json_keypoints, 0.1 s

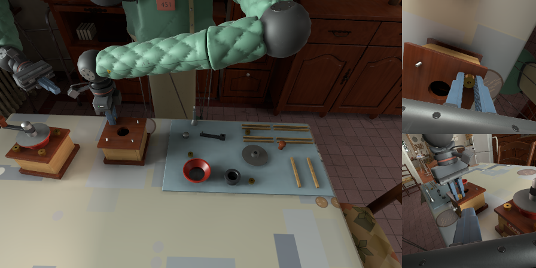R 324 -470 183, 70 68 -22, 70 -72 0, 0. L 436 -300 115, 0 0 -100, -98 19 0, 19. Base. Camera 1078 -175 716, -63 19 -75, 26 97 3
{"right": {"points": [239.7, -551.7, 210.0, 316.7, -463.1, 183.4, 330.6, -477.4, 183.4]}, "left": {"points": [435.9, -299.6, 235.4, 417.0, -296.2, 115.4, 454.8, -303.5, 115.4]}, "base": [0.0, 0.0, 0.000]}

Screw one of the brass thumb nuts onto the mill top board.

{"right": {"points": [239.6, -551.8, 209.9, 316.6, -463.1, 183.3, 330.6, -477.5, 183.3]}, "left": {"points": [436.2, -299.5, 236.1, 419.5, -296.2, 116.1, 452.5, -303.2, 116.0]}, "base": [0.0, -0.1, 0.000]}
